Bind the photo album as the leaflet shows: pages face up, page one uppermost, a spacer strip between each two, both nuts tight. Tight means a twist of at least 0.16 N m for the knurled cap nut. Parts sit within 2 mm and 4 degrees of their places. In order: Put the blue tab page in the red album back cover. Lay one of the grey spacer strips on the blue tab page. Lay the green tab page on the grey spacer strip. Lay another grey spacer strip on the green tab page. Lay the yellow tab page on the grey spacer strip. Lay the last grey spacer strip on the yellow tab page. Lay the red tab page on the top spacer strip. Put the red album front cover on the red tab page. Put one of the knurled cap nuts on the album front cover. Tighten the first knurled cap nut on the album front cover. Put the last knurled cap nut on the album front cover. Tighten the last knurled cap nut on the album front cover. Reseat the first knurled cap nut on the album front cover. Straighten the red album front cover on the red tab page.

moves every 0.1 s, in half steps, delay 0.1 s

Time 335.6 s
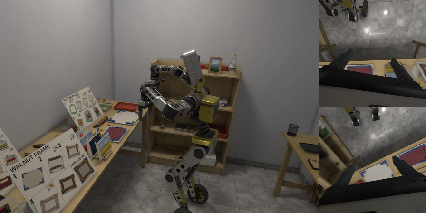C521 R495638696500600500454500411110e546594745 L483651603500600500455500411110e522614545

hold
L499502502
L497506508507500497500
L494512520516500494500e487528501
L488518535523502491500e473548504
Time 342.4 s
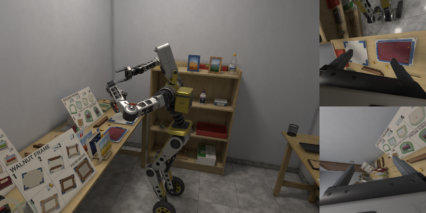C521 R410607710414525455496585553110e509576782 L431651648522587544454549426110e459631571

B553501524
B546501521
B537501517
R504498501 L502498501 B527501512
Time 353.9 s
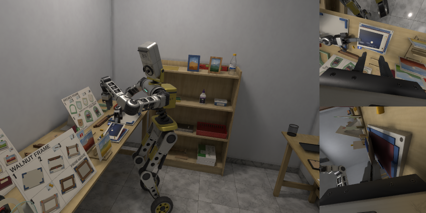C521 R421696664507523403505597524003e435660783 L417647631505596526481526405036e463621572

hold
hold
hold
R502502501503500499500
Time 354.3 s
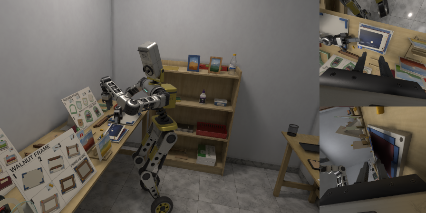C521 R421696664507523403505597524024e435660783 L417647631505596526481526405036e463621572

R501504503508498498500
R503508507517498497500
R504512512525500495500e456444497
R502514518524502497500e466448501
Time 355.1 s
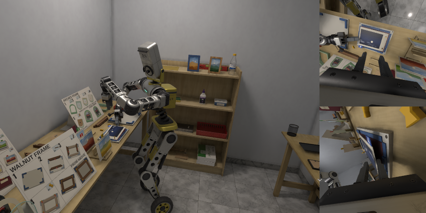C521 R422699670508541409508591542024e428648785 L417647631505596526481526405036e463621572

R505466528
R505464521
R503480509
hold
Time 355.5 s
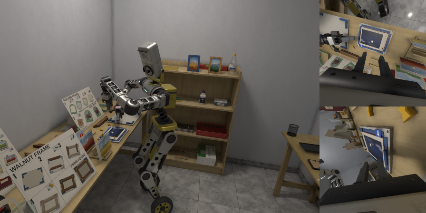C521 R423693675508541409508591542024e432643790 L417647631505596526481526405036e463621572

hold
hold
R493498510502500504512 L508500488500498500500
R483494525506498509500 L518502473500496500500
R473490544512498518500 L533506450500492500500
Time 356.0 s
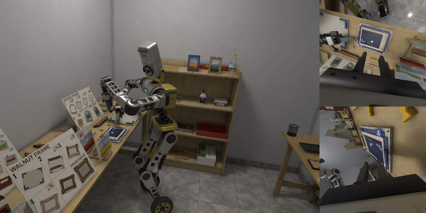C521 R422693676508542409507590542028e432642791 L417647630505596526482526405036e464621571

R462486564515498527500 L546510432500490500500
R457482575518496531500 L554510420500488500500
R456480579519496529500 L555510414500486500500
R458480585522498529500 L556512413501486498500
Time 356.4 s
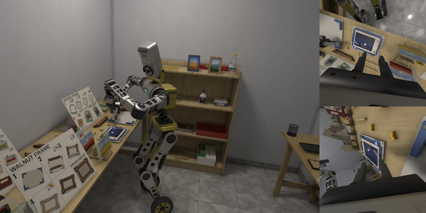C521 R415690689501552415490585552036e439632797 L427648616502596526489526404036e478624562

R459480590522500529500 L557510415501486498500
R461478594523502527500 L557510415498486499500
R465478599527504525500 L556510413498486499500e598492484
R469478604528504523500 L556510413500486500500
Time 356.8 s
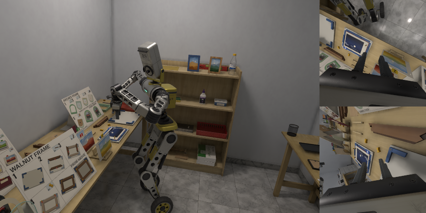C521 R405685709488565425473571565036e452620803 L439651597500596527500527404036e500625554

R470476605526506522500 L557510415500486500500
R476478607525508520500e572462505 L554510420498488499500
R482480609526508515500 L547508426498488499500
R489480610525510512500 L535508444498490499500
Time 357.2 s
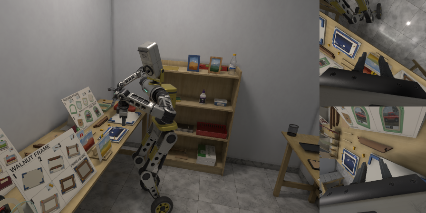C521 R399680733473575440466550579036e467609805 L452653578497596527510527404036e521624554

R493480611525512512500 L522504464500494500500
R498484610525512510500 L511502483
R506488610525512505500e553478490
R515492611523514501500
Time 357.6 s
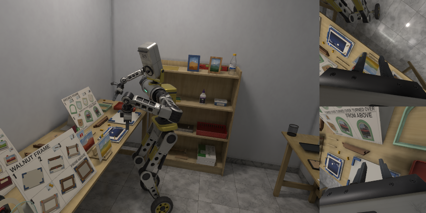C521 R398676758461582458469531590036e481602803 L457654569495596527515527405036e529623555

R520494610522514500500
R527496607522514496500
R532500606522514493500
R542506603520514492500
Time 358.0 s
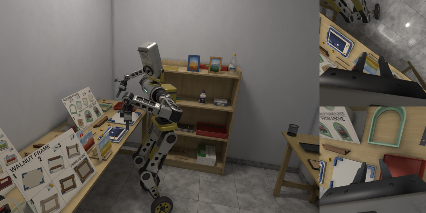C521 R402674782458588478479515597036e491597800 L457654569496596527515527405036e529622555

R550512598518514488500
R558520592516514484500
R563526588513514480500e512492493
R571530581509514480500
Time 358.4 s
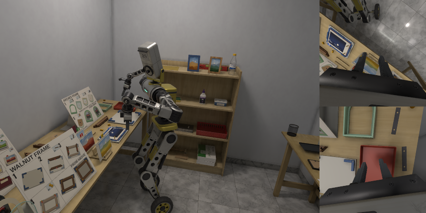C521 R413677804465594494490503599036e496593797 L457654570496596526515527405036e529622555

R575534572507512478500
R581540562503514478500
R585546552500514476500
R587548546498514477500
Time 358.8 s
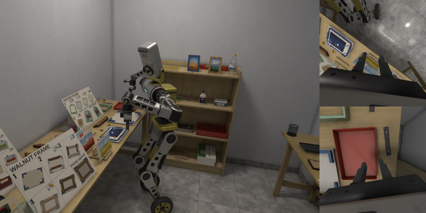C521 R427683819479598501499499600036e497592797 L457654570496596526515527405036e529622555

R585552542498514477500e494514508
R567556533498510482500
R543558522499506487500
R522550510500504493500
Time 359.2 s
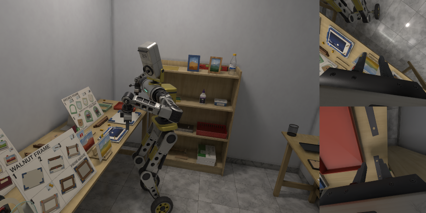C521 R447696830497600500510500600036e496596798 L457654570496596527515527405036e529622555

R508538503
R500520500
hold
hold
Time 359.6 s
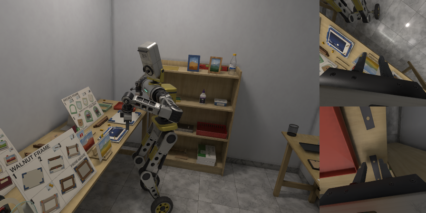C521 R450705831500600500512500599036e492599801 L457654570496596526515527405036e529622555

hold
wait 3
R503514502
R507526504498502499500
R505528503
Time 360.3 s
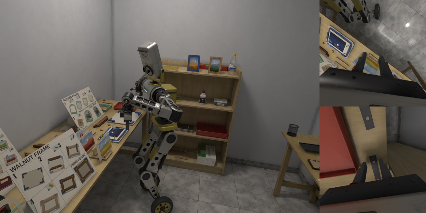C521 R451706831500600501512499599036e492600801 L457654569496596526515527405036e529622555

R502524501
R500514500
hold
hold
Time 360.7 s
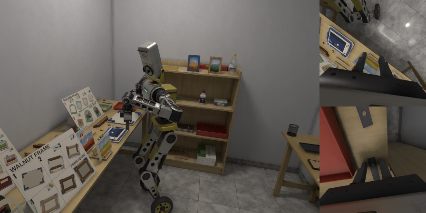C521 R451711832500600500513500599036e490603802 L457654570496596526515527405036e529622555

R500500500500498500464
hold
hold
hold
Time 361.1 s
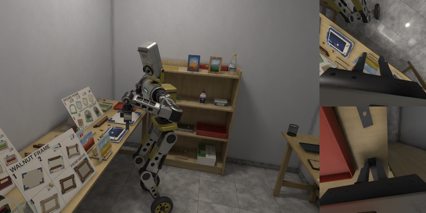C521 R451711832500600500512500599021e490603802 L457654570496596526515527405036e529622555

R500488500
R500462500
R499438487500502500500e529466481
R494422469
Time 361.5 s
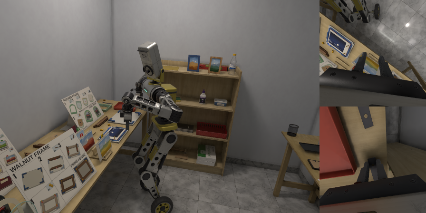C521 R451707831500600500512500599021e492600801 L457654570496596526515527405036e529622555

R486426449
R476442431
R468464418499502502500
R461484411
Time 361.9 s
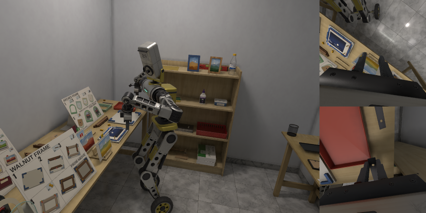C521 R447691819500600500513500599021e496589795 L457654570496596526515527405036e529622555

R454496407e468482498
R452502407e459488504
R453502406498502499500e455490506
R453500406e451498508
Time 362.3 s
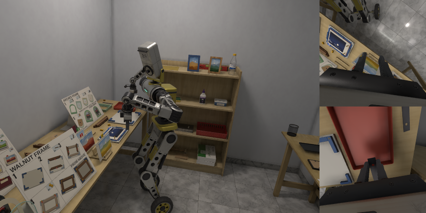C521 R437689798500600500513500599021e489584794 L457654570496596526515527405036e529622555

R453500406e447506510
R453500406e445514514
R454500407e443526517
R454502407
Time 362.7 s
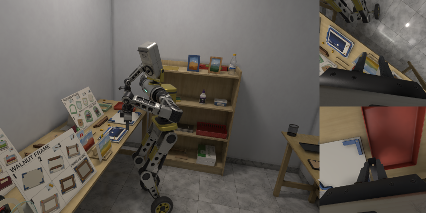C521 R427689777500600500514500599021e477585796 L457654570496596526515527405036e529622555

R457502406499502502500
R461500404
R464500403500502500500
R469500402
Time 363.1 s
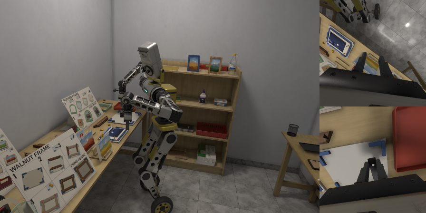C521 R417689756500600500515500599021e462595801 L457654570496596526515527405036e529622555

R473500400
R478500401
R483502400500502500500e416660456
R487502397e417646430
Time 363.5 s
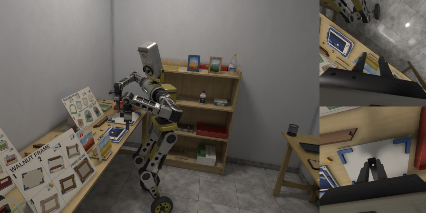C521 R412689736500600500515500599021e444624800 L457654570496596526515527405036e529622555

R491500395
R496502394500500500500e424586401
R496502394e426546402
R496500394e427512405
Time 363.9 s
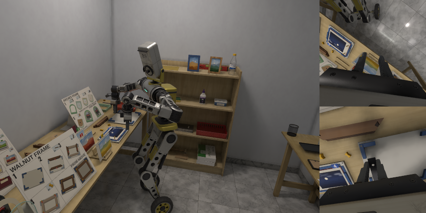C521 R410690713500600500516500599021e426651782 L457654570496596526515527405036e529622555

R496500394e432490408
R498500395498502499500e440478407
R498500395e447468407
R496500394e457472403
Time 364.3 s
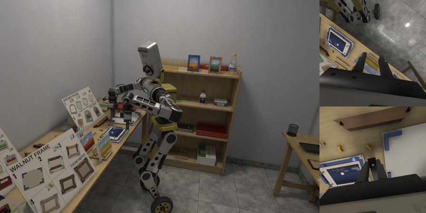C521 R409690687500600501517499599021e411650760 L457654570496596526515527405036e529622555

R495498396
R497498397
R497500397499500502500
R496500394499502502500
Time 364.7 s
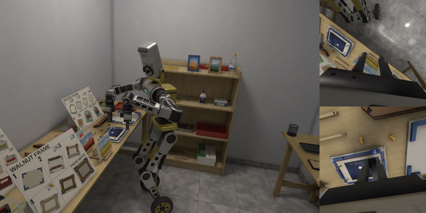C521 R408689664500600501517499599021e404647737 L457654570496596526515527405036e529622555

R496502394
R494506397
R491520405
R487538412497502501500
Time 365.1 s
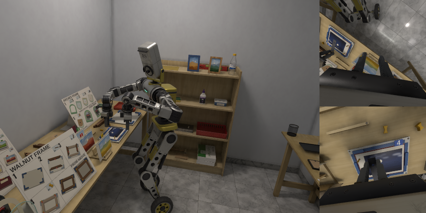C521 R407691641500600501518499598021e406645714 L457654570496596526515527405036e529622555

R487544436
R492538468
R497524491
hold
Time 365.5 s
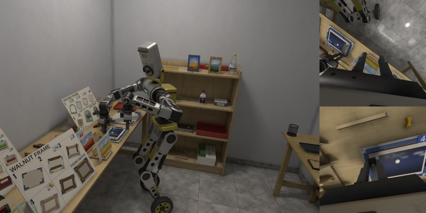C521 R405699629500600500519500598021e411646701 L457654570496596526515527405036e529622555

hold
hold
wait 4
R498504499
R497508501500502500500
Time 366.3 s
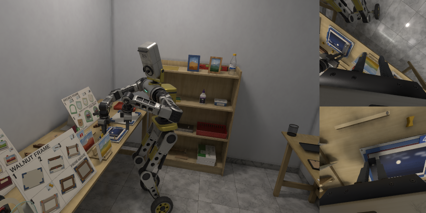C521 R405699629500600500519500598021e411647701 L457654570496596526515527405036e529622555

R497512501
R498514499
R501518498
R500520500
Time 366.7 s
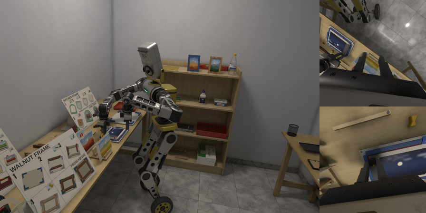C521 R405702629500600500520500598021e412648701 L457654570496596526515527405036e529622555

R500516500
R500512500
hold
R500502500
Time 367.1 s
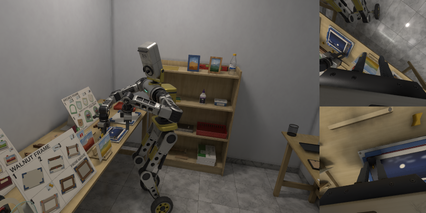C521 R405706629500600500520500598021e412649701 L457654570496596526515527405036e529622555

hold
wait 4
R500500500500500500513
hold
hold
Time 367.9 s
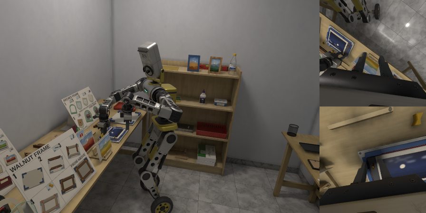C521 R405706629500600500520500598034e412649701 L457654570496596526515527405036e529622555

hold
R500486500 L496500507
R498460499499498502500 L488498518500504500500
R492454497496492507500 L475494537500506500500
R485470497488484514500 L461492558500510500500
